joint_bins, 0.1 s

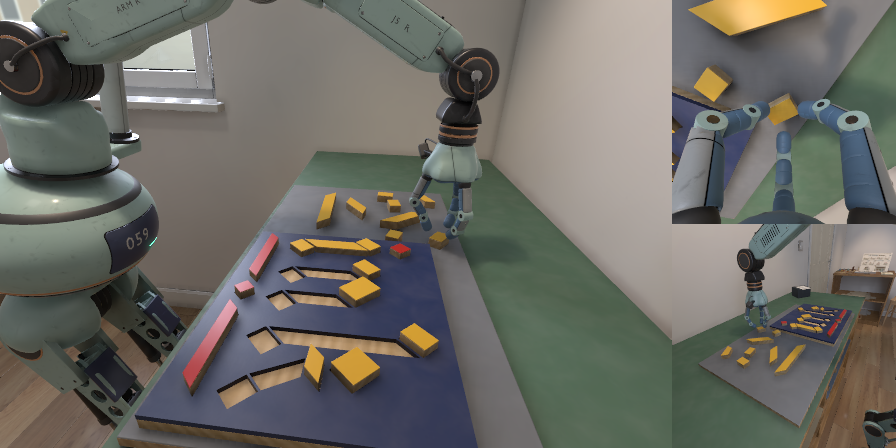R joints -3 54 59 -1 60 7, 638 37 51, 0 0 -100, 100 -6 0, 35, tips 0 -26 147, 22 13 147, -22 13 147. Torso joints 277. Base. Camera 514 -565 324, -10 90 -43, 99 12 2

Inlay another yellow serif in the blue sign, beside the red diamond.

128 129 128 128 127 128 64 128 128 128 128 128 128 128 128 128 128 128 128 128
